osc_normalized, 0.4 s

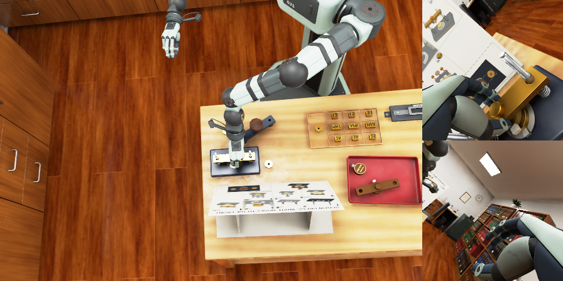R 501 -290 196, 58 47 -67, 61 29 74, 38, tips 12 14 104, 20 65 105, 5 65 105, -8 34 56. L 627 130 75, 2 -2 -100, -68 -73 0, 24, tips 12 -20 105, 20 -56 106, 6 -57 106, -9 -36 46. Base. Camera 895 516 1637, -16 -30 -94, -69 72 -11

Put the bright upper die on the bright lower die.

[-0.002, -0.001, 0.001, 0.000, 0.000, 0.000, 0.06, 0.000, 0.000, 0.000, 0.000, 0.000, 0.000, 0.000, 0.000, 0.000, 0.000, 0.000, 0.000, -0.003, -0.004, -0.026, 0.000, 0.000, 0.000, 0.76, -0.023, 0.138, 0.057, 0.008, -0.076, 0.026, 0.005, -0.062, 0.027, 0.000, 0.000, 0.000, 0.000, 0.000, 0.000]
